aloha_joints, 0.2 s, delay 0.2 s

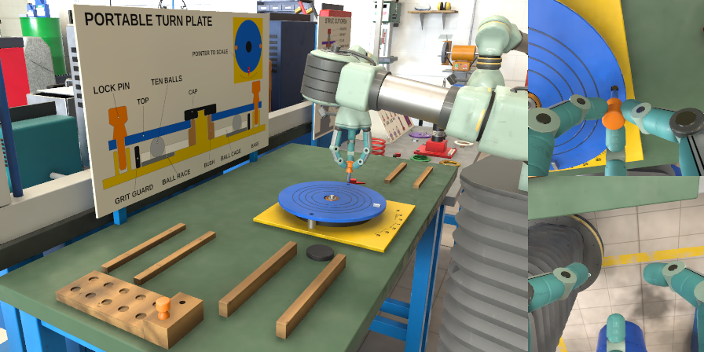R joints 115 68 -91 129 -114 126 -50, 342 -320 170, 0 0 -100, -38 -92 0, 54, tips 0 -35 147, 30 17 147, -30 17 147. L joints 100 20 -94 93 -115 108 -18, 506 56 101, 0 0 -100, 56 -83 0, 13, tips 0 13 146, 14 -8 146, -13 -8 146. Torso joints 291. Base. Camera -113 993 424, 67 -68 -31, -71 -70 1
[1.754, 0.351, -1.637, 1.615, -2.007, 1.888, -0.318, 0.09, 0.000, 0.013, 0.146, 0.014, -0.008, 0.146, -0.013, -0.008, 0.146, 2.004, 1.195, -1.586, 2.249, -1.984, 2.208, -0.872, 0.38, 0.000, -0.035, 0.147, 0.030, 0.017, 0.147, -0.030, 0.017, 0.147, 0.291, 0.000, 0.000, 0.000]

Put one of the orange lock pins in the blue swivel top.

[1.736, 0.340, -1.650, 1.613, -2.020, 1.875, -0.305, 0.00, 0.000, -0.002, 0.138, -0.005, 0.003, 0.134, 0.007, 0.003, 0.134, 2.004, 1.195, -1.586, 2.249, -1.984, 2.208, -0.872, 0.38, 0.000, -0.035, 0.147, 0.031, 0.017, 0.147, -0.030, 0.017, 0.147, 0.291, 0.000, 0.000, -0.001]
